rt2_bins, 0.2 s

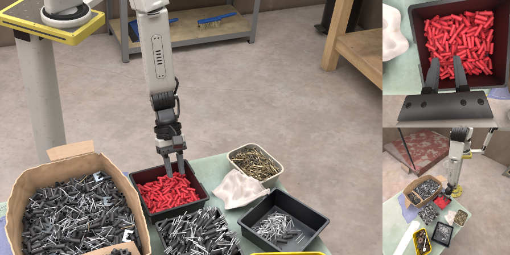R 542 -187 79, 37 -32 -87, -67 -75 -1, 22. Camera 930 -1051 986, -29 72 -63, 91 41 5

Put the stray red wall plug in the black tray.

0 127 115 113 127 129 130 255
